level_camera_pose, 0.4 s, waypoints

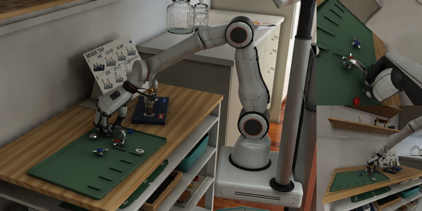R -191 829 1644, -15 96 22, -84 -1 -54, 13, tips 21 47 176, 33 77 178, 9 85 178, -14 57 90, -30 56 82. Base. Camera 857, 1 40 92, 100 -1 0
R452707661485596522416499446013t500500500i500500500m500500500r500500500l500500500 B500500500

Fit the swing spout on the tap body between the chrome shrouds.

R453703661486596522416500446000t505536486i496481492m499482492r500501494l500502495
